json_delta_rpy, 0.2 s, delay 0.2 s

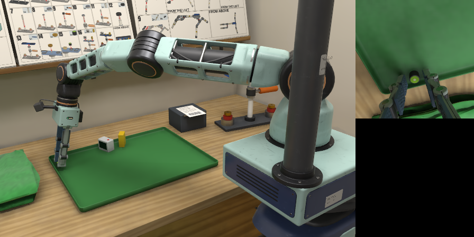R 634 406 35, 0 25 -97, -100 1 0, 33. Base. Camera -452 617 568, 79 -49 -36, -53 -85 -2

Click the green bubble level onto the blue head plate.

{"arm": {"grip": 0.11}}
